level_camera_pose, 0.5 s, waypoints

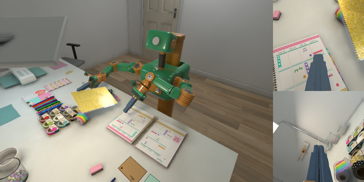R -335 485 700, -40 -13 -91, -38 92 4, 0. L -61 559 606, -61 71 -35, -55 -6 83, 0. Camera 1375, 0 58 82, 100 0 0
R416621425460487409462592504000 L485640401439571465445494583000

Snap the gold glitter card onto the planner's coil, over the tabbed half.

R459631401472515405469592523000 L516636379463581455421499562000
